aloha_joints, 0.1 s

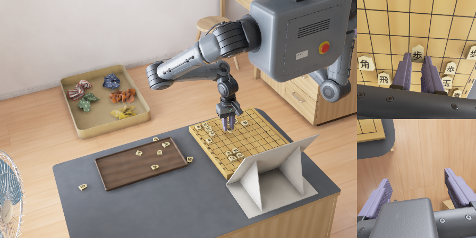R joints -13 -1 -12 130 27 -102 -104, 376 -168 194, 25 21 -95, 97 -3 25, 94. L joints 50 37 -100 120 -74 -45 159, 222 138 65, 0 -1 -100, 18 98 -1, 21. Torso joints 554. Base. Camera -1150 994 1305, 74 -33 -59, -45 -89 -7
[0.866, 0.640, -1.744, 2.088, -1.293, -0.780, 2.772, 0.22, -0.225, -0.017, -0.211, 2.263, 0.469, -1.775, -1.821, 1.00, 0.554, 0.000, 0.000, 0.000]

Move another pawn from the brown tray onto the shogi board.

[0.865, 0.639, -1.744, 2.087, -1.297, -0.782, 2.782, 0.16, -0.225, -0.017, -0.211, 2.264, 0.470, -1.775, -1.821, 1.00, 0.554, 0.000, 0.000, 0.000]
